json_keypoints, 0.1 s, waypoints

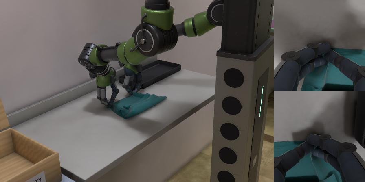R 379 -76 14, 0 0 -100, -15 -99 0, 0, tips 0 -17 142, 12 -9 142, -12 -5 142. L 401 83 14, 0 0 -100, -15 -99 0, 0, tips 0 17 142, 12 8 143, -12 5 143. Base. Camera -427 1131 642, 50 -77 -40, -84 -53 -3
{"right": {"points": [378.9, -76.8, 134.1, 380.9, -66.5, 14.1, 377.9, -86.2, 14.0], "thumb": [0.0, -16.7, 142.4], "index": [11.5, -9.4, 141.5], "middle": [-11.5, -5.4, 141.9]}, "left": {"points": [400.4, 83.1, 134.3, 399.3, 73.0, 14.3, 402.2, 92.8, 14.2], "thumb": [0.0, 16.6, 142.4], "index": [11.5, 7.6, 142.7], "middle": [-11.5, 4.6, 142.8]}, "base": [0.0, 0.0, 0.000]}

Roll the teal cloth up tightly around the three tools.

{"right": {"points": [378.9, -77.5, 132.7, 380.4, -67.6, 12.7, 377.4, -87.3, 12.7], "thumb": [0.0, -5.0, 137.9], "index": [11.5, -14.0, 138.9], "middle": [-11.5, -10.5, 139.4]}, "left": {"points": [401.4, 83.5, 134.7, 399.2, 73.8, 14.7, 402.3, 93.6, 14.7], "thumb": [0.0, 5.5, 138.1], "index": [11.5, 14.4, 138.6], "middle": [-11.5, 10.6, 138.8]}, "base": [-0.3, 0.4, 0.000]}
